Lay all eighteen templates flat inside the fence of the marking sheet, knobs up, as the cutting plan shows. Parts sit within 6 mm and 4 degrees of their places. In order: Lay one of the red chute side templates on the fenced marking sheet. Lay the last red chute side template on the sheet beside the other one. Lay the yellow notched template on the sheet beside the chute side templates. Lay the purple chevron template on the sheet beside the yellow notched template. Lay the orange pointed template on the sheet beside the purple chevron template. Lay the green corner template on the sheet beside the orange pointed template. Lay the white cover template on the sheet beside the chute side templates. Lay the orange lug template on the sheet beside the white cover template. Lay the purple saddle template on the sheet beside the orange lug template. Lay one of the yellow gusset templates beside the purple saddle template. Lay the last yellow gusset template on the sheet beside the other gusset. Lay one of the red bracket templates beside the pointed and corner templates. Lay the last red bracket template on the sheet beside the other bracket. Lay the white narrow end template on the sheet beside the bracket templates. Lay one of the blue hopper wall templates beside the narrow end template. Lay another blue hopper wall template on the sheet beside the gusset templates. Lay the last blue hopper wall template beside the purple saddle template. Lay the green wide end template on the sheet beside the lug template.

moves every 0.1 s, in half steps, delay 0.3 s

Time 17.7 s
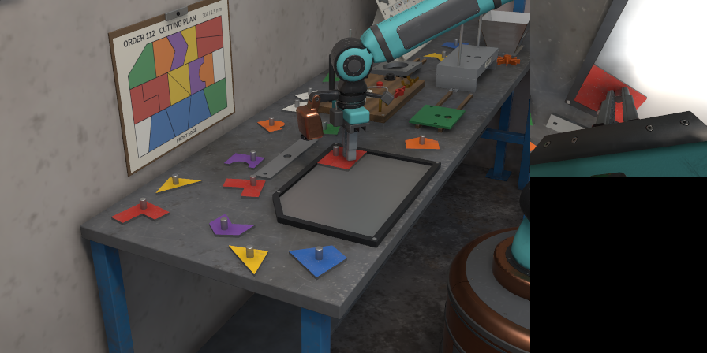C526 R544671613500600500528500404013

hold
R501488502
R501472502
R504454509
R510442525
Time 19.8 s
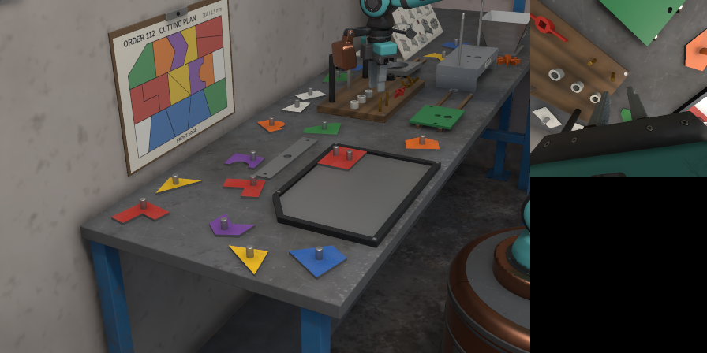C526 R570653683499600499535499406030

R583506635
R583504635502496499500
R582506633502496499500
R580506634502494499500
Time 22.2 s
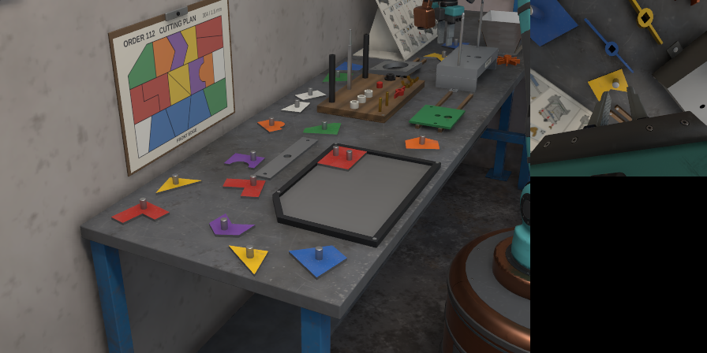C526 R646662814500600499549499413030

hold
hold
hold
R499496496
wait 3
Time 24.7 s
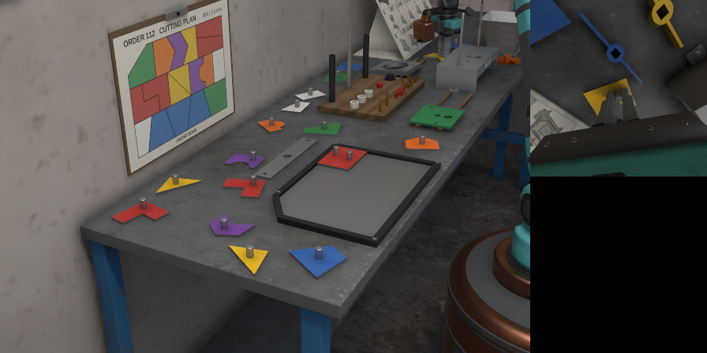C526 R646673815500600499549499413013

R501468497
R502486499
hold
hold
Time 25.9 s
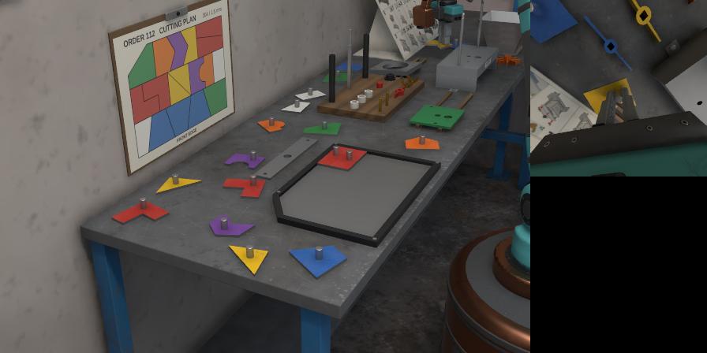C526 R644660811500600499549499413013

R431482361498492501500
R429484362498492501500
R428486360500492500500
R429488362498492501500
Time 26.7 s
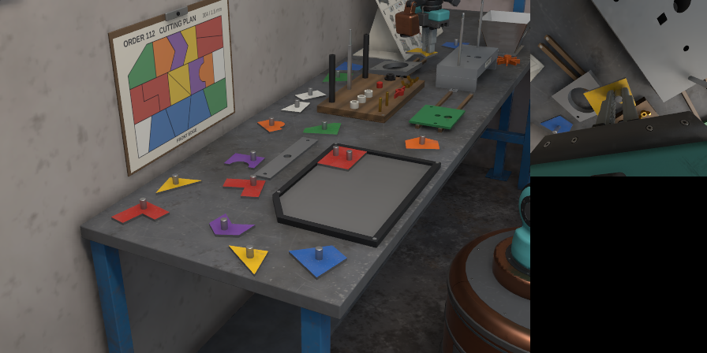C526 R620654764501600500557500418013

R428486360498492501500
R429488362498492501500
R428490360498492501500
R428490360498492501500
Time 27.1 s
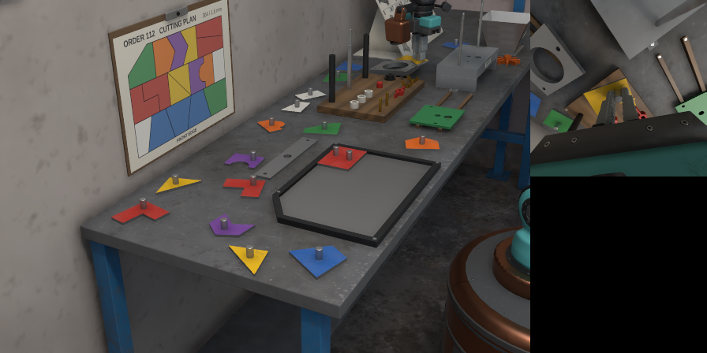C526 R608652739500600500560500420013

R428490360498494501500
R428492360498494501500
R428494360498494501500
R428492360498492501500
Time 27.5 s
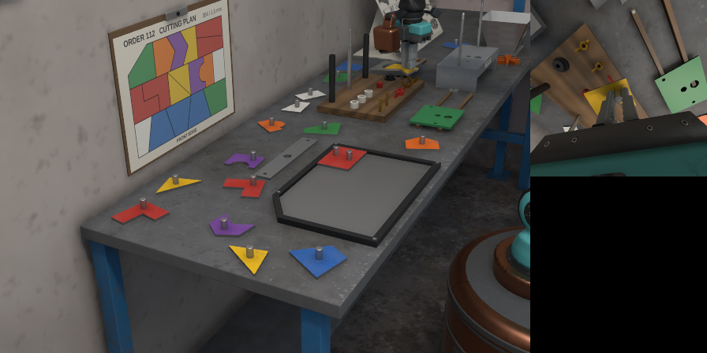C526 R595651715501600500564500423013

R428494360498492501500
R428494360498492501500
R428496360498492501500
R426496361498492501500
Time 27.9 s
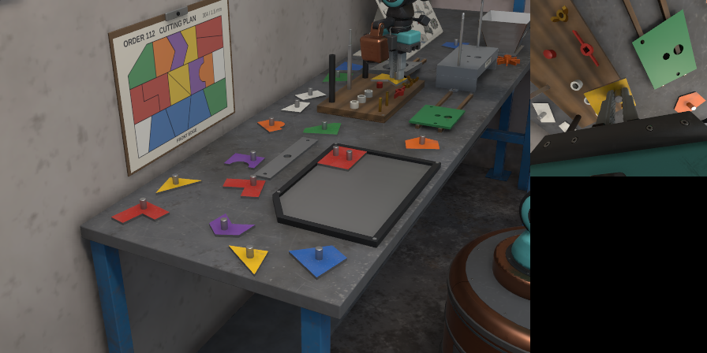C526 R583650690501600500567500425013

R426496361
R426496361498494501500
R428498360497492502500
R428498360497492502500
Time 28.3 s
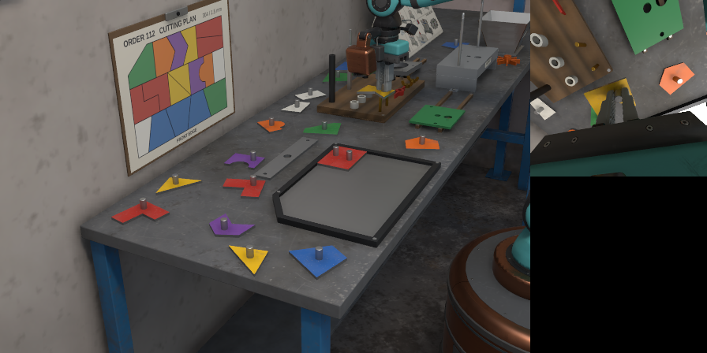C526 R570650665501600501570500429013

R428498360498492501500
R426498361498494501500
R426502361498492501500
R429508362
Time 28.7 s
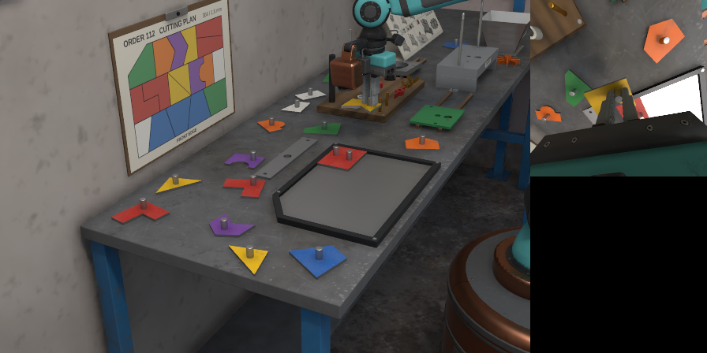C526 R558650641500600501573500432013

R429516362498492501500
R433526371498494501500
R440538388498494501500
R455550417
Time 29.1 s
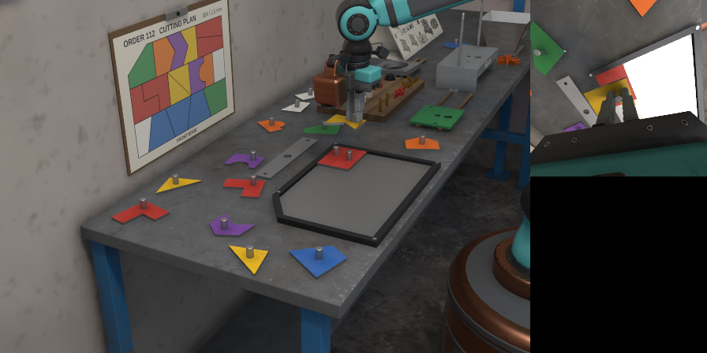C526 R545651616500600501576500435013

R473558450498498501500
R489556476
R497546492
R499528498
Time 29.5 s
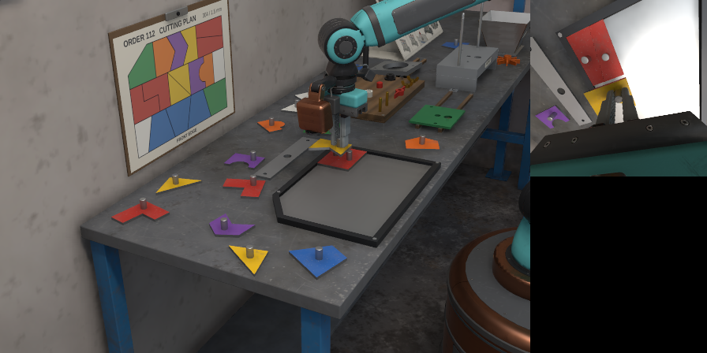C526 R535660597500600501578500437013

R500512500
hold
hold
hold
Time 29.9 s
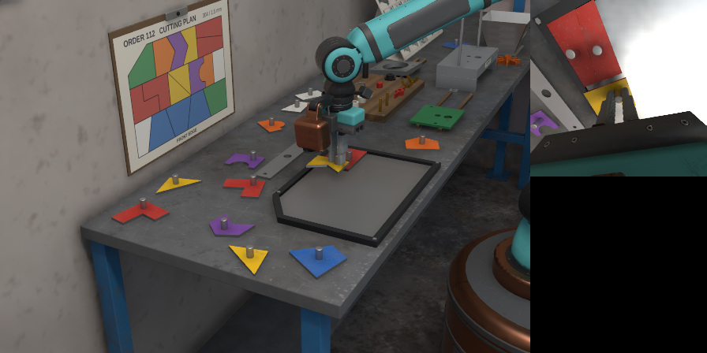C526 R535666596500600500578500438013

hold
hold
R503498505
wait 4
R501508502
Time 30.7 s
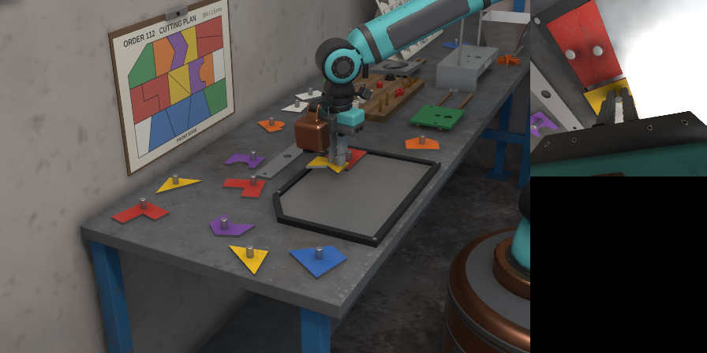C526 R535667596500600500578500438013

R501516502
R501522502
R501518502
R501512504
R500506507
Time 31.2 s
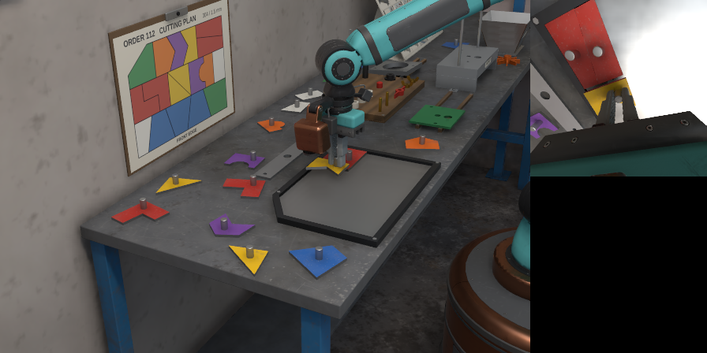C526 R535668596500600500578500438013

hold
hold
R501498502500500500500
hold
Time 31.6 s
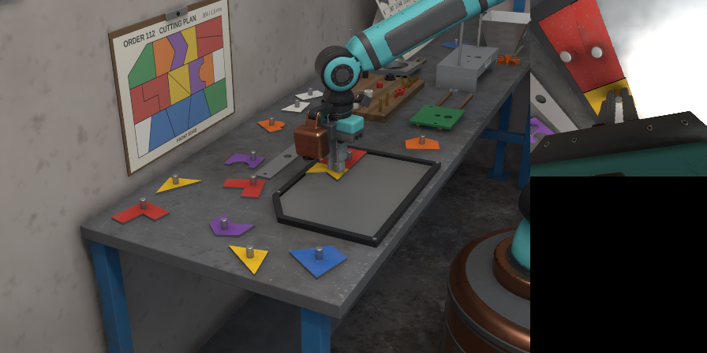C526 R534671597500600500578500438013

hold
R501498502500500500517
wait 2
R503498501
R503488501
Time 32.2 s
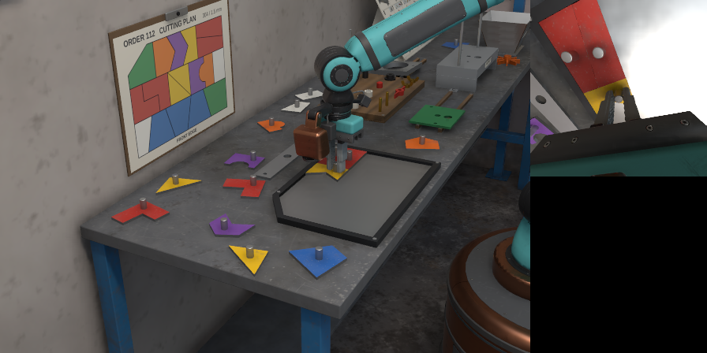C526 R534671597500600500578500438027

R503472501
R494454495
R480444482
R453448457500498500500
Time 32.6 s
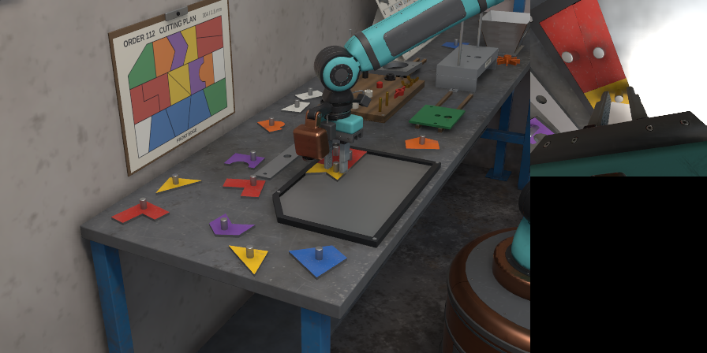C526 R534671597500600500578500438030

R426460427
R400474404
R387486393500498500500
R385492390498496501500
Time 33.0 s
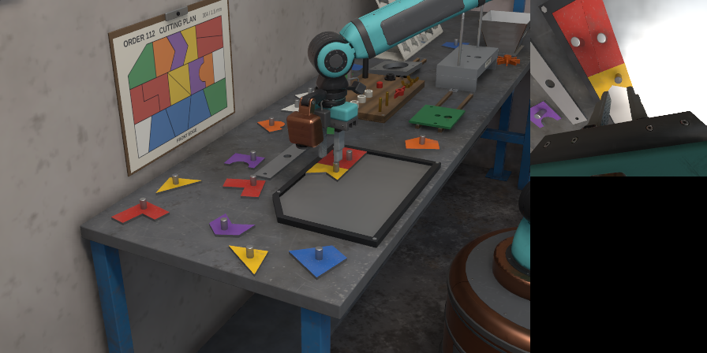C526 R529662593500600500579500438030

R385496390
R385498390498496501500
R383498391
R389500395
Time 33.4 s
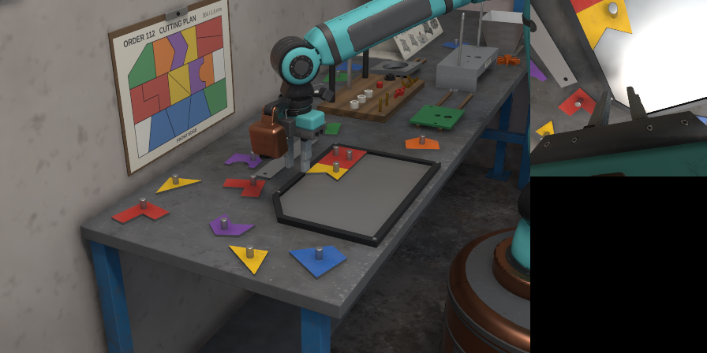C526 R509660574501600500580500440030

R395502400498498501500
R409504414
R427506429
R449510450
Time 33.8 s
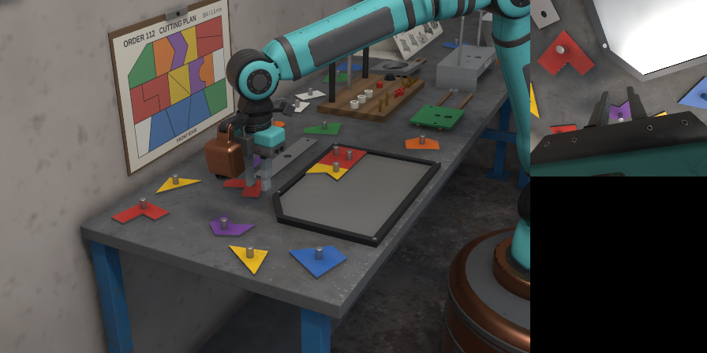C526 R487660552501600500581499441030

R466512468
R480510482
R493506493
hold
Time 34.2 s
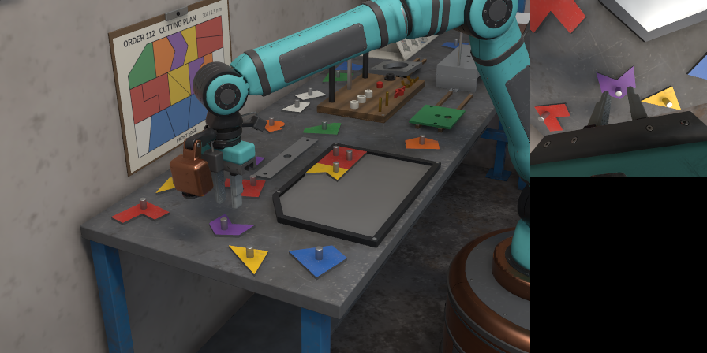C526 R476662542501600500581499441030

R503496501
hold
hold
R501514502501498502500
R499532503
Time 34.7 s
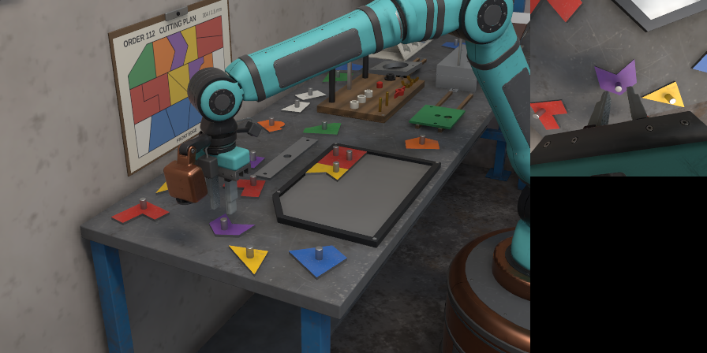C526 R474663540500600500581499441030

R499546503
R501546502
R503532501
R503516501500500500470
hold
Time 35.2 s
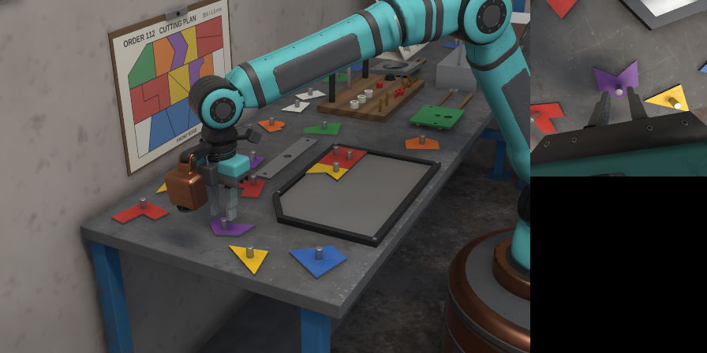C526 R474668540500600500581500442030

R501500502
hold
R503496501
R503482501
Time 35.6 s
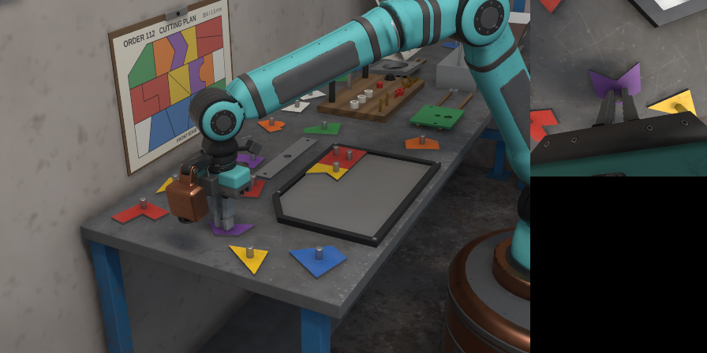C526 R474673540500600500581500442013

R504460502500506500500
R506428505500526500500
R514408513500552500500
R527408525500576500500
R541422538500590500500
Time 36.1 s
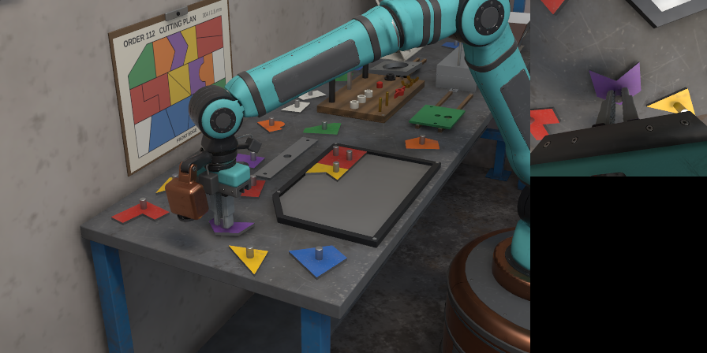C526 R474671540500600500581500441013

R553444549500596500500
R560458556500598500500
R565472559500598500500
R566480561501598502500
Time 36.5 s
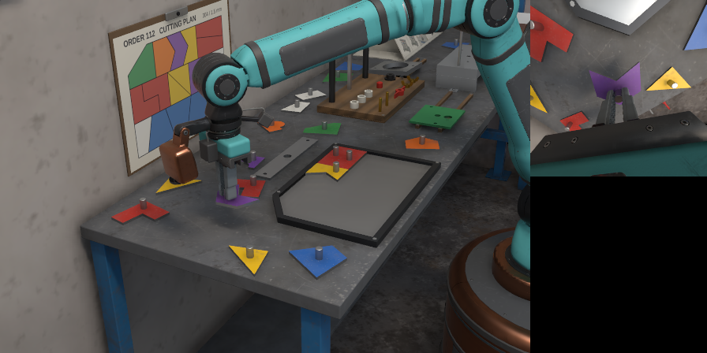C526 R479655545500600500545500411013

R568488563501598502500
R568492563500598500500
R569496564500598500500
R569496564502598499500
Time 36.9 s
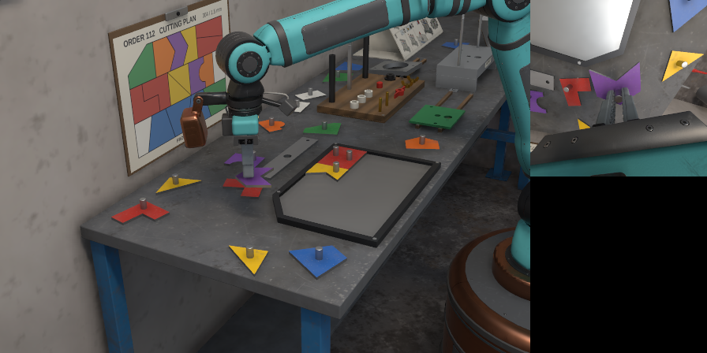C526 R488650554500600499493499400013

R569496562502598499500
R568496563502598499500
R568500563500598500500
R568504563500598500500
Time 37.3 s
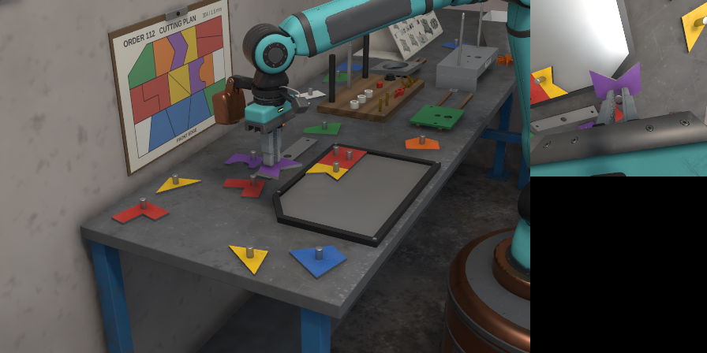C526 R500650565500600500437499422013

R568508563500598500500
R568514563500596500500
R562528559502594499500
R556544554502586499500
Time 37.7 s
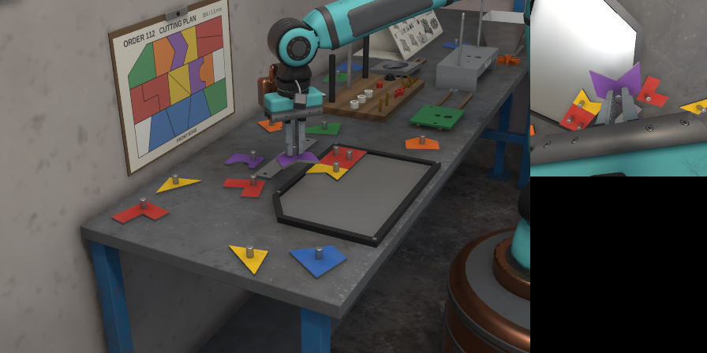C526 R512651576499600500404499473013

R541556538501562497500
R526560523500534500500
R512552511500514500500
R507538503
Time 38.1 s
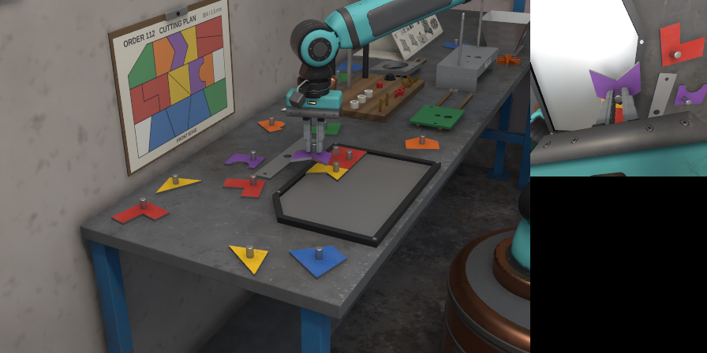C526 R523657588500600500407500536013

R503520501
hold
hold
hold
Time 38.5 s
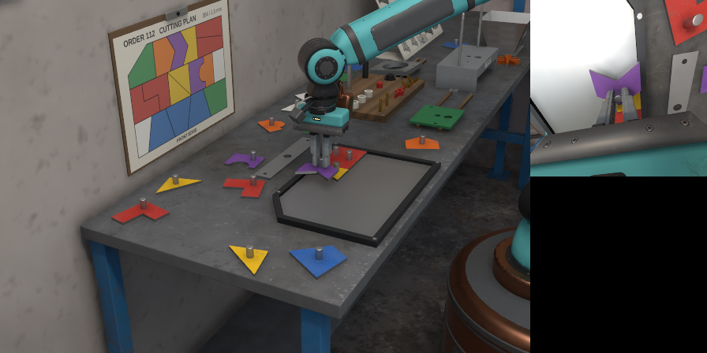C526 R525666590500600500411500545013

R503506501
R503514501500498500500
R503520501
R501518502
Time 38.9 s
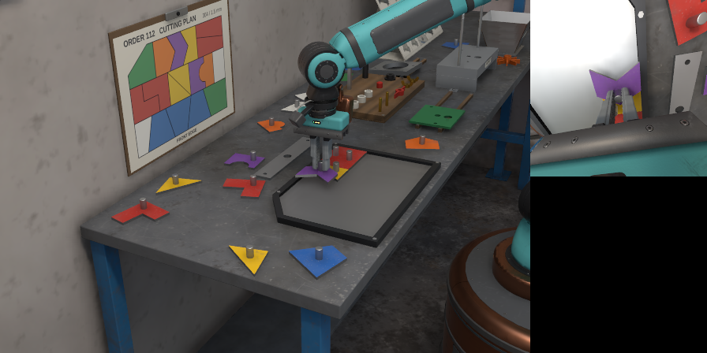C526 R525667590500600500411500545013

R502512506
R501506509
R503500508
hold
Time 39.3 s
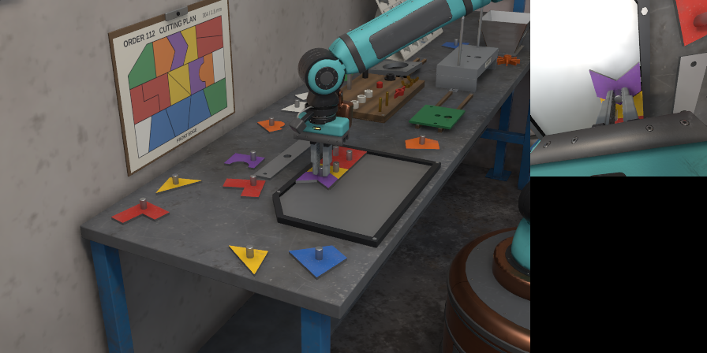C526 R525671590500600500410500544013

R502498503
hold
hold
R504498502500500500517
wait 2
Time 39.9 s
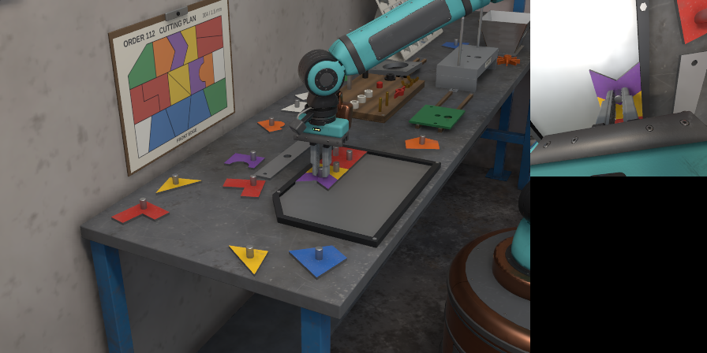C526 R525671591500600500410500544013

hold
R500488500
R500472500
R509456506
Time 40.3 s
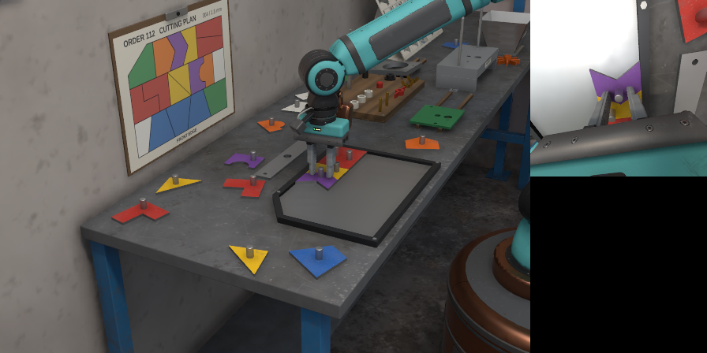C526 R526671591500600500410500544030

R525446515
R552448533
R585458556
R612472574
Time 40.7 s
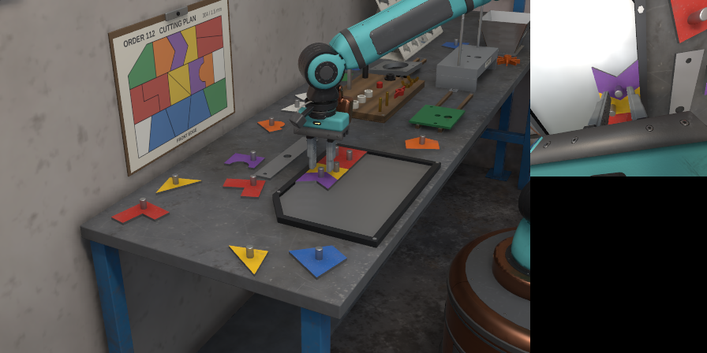C526 R527665592500600500410500544030

R627484582
R632492586
R633496588
R633498588502498499500
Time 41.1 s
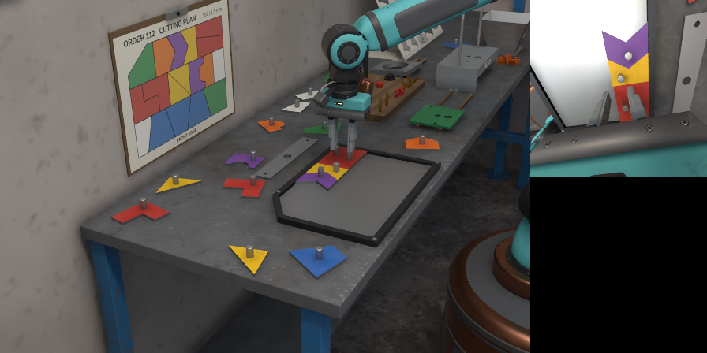C526 R541660602500600500410500544030

R633498588
R627500582
R618502576
R601506566
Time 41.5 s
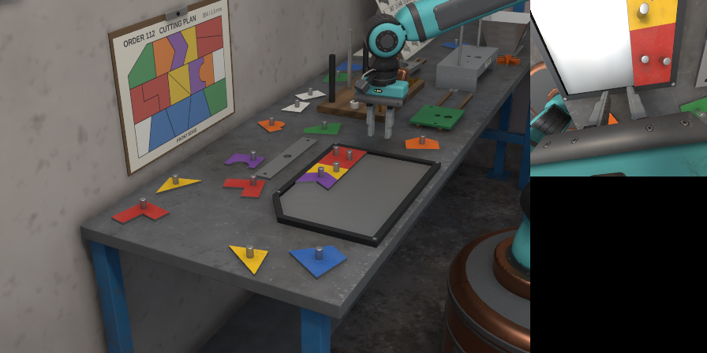C526 R567660619500600500410500543030

R583510554
R562512540
R541514525
R525512515
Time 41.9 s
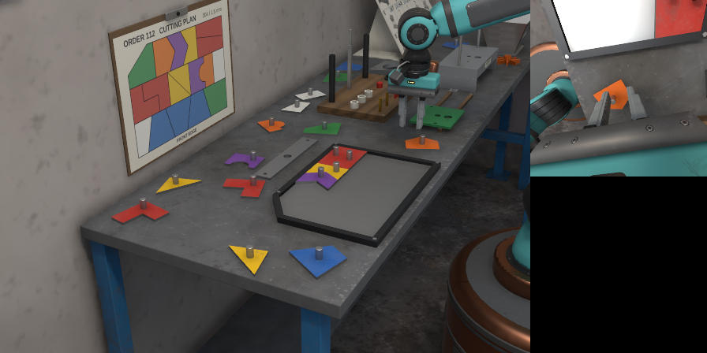C526 R585661632500600500410500543030

hold
R504502502
hold
hold
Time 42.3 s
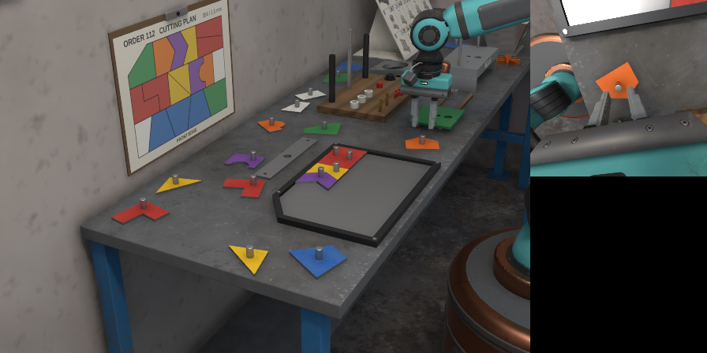C526 R591663635500600500410500543030

hold
hold
hold
R502500499
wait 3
R501514497
R501532497
R501546497
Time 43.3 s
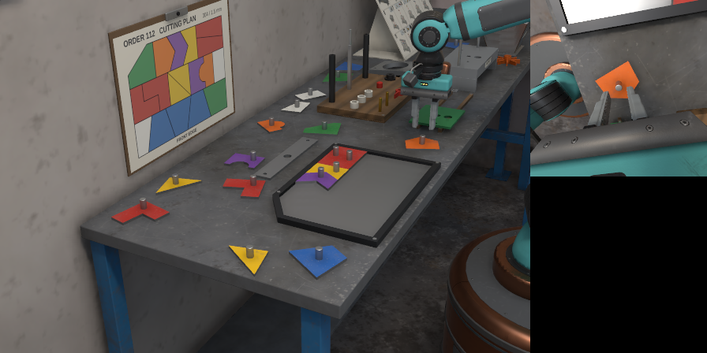C526 R591663635500600500410500543030

R502546499
R502534499
R502520499500500500470
hold
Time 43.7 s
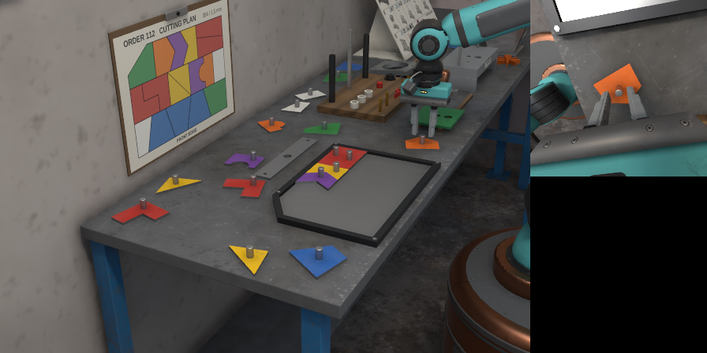C526 R591669635500600500410500543030

hold
hold
R502496499
R502482499
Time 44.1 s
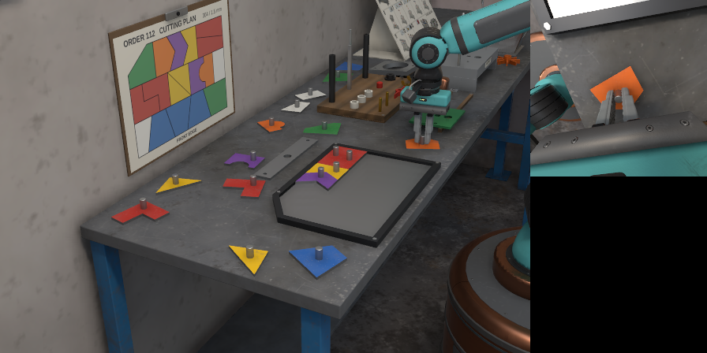C526 R591673635500600500410500543013

R502464499
R495442493498502501500
R483432485498504501500
R454436461500508500500
R422448440500512500500
R396466419500516500500
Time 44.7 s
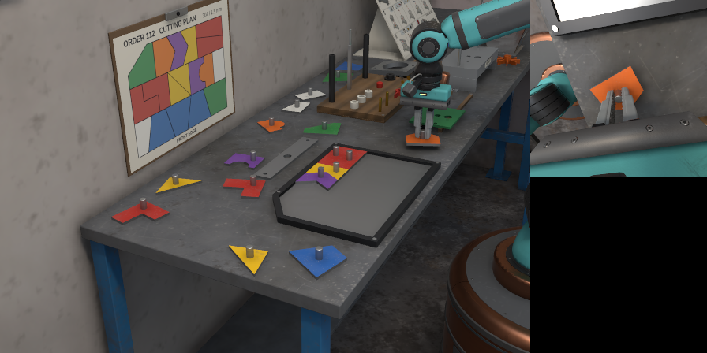C526 R591668635500600500410500544013

R383482408498518501500
R377492403498520501500
R376496401498520501500
R377498403498520501500
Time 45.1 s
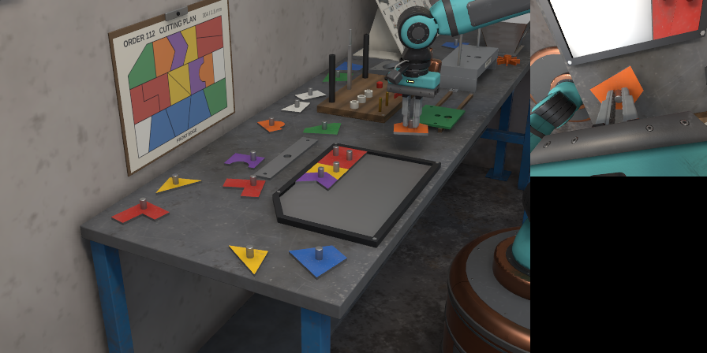C526 R579658626500600501413500550013

R379500401498518501500
R377500403498518501500
R377500403498518501500
R378502404498520501500
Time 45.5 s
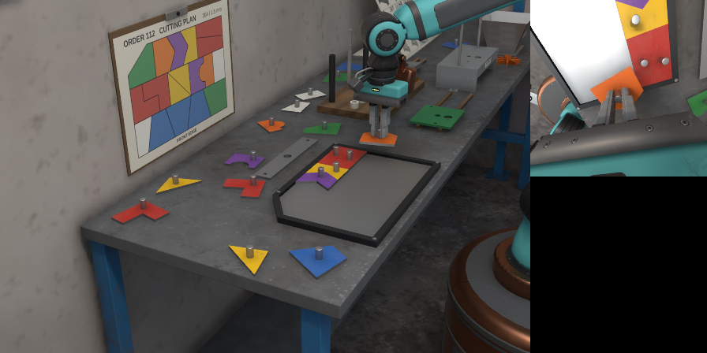C526 R555657606500600501421500561013

R382504406498518501500
R394510417498516501500
R411516430498512501500
R439526454
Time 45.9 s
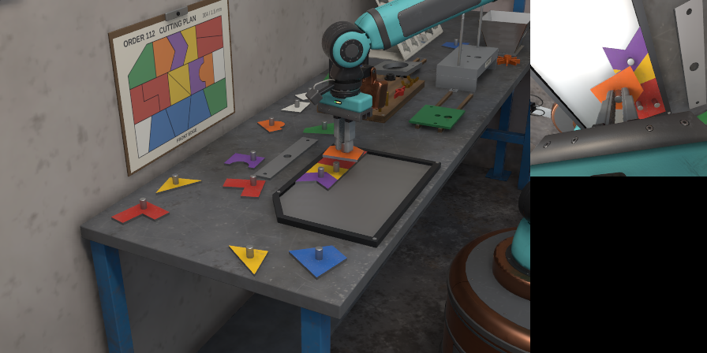C526 R536657591500600501427500569013

R465534473
R486536490
R496530498
R503518501
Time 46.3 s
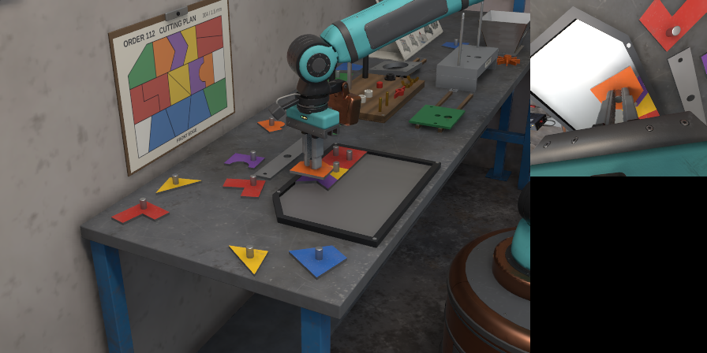C526 R519660577501600500433500574013

R503508501
hold
hold
hold
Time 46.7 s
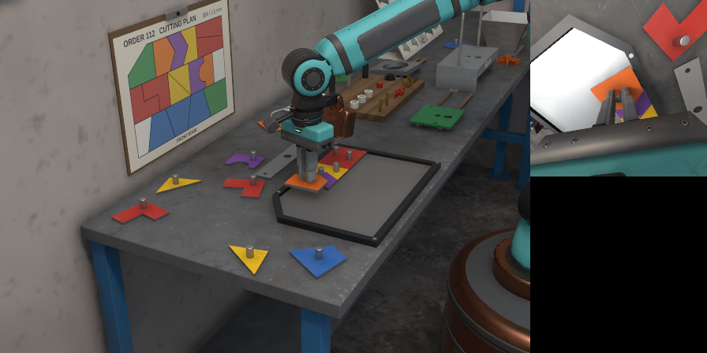C526 R517666576500600500433500574013

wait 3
R502496503
hold
hold
R503496501
hold
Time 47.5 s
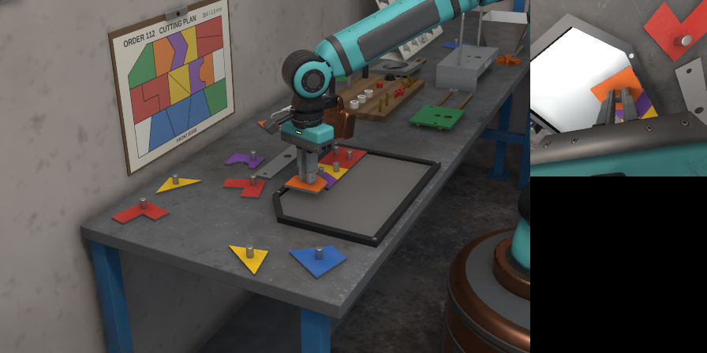C526 R517667576500600500433500574013

hold
R502504499
R502514499
R502520499
R503518501
R501510504
R501506509
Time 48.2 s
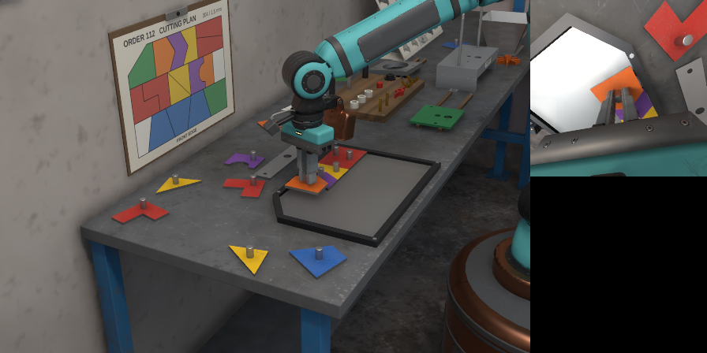C526 R517668576500600500433500574013

hold
hold
hold
hold
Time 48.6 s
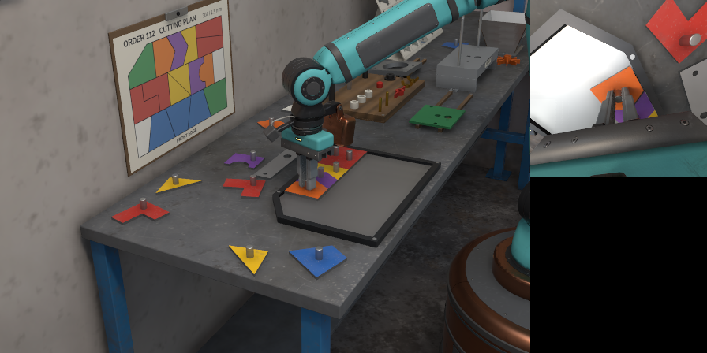C526 R517671576500600500433500574013

R503496501500500500517
hold
hold
R501498502
